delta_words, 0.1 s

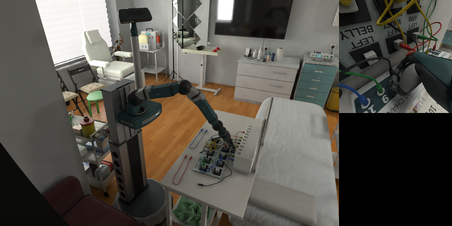R 434 1011 1203, 44 59 -67, 41 53 74, 0, tips 18 35 107, 18 55 109, 7 45 63. Base. Camera 1915, -1 49 87, 100 3 0

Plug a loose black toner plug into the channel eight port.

R right 0 tipaway 0t500507497i501493496m500500501 B500500500
